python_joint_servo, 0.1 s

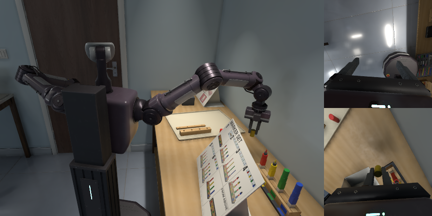R joints 9 132 -51 72 -67 51 -104, 203 -727 183, 0 0 -100, -29 -96 0, 21. L joints -35 116 18 114 -64 12 128, 404 380 3, 0 0 -100, 0 -100 0, 110. Torso joints 581. Base. Camera -757 -399 706, 90 14 -41, 17 -99 2
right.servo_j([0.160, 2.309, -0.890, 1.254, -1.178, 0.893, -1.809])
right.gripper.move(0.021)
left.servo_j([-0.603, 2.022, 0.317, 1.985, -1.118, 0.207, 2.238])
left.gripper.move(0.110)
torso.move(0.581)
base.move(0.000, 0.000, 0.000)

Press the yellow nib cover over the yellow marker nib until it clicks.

right.servo_j([0.183, 2.329, -1.031, 1.188, -1.153, 0.963, -1.922])
right.gripper.move(0.012)
left.servo_j([-0.604, 2.023, 0.317, 1.985, -1.118, 0.207, 2.238])
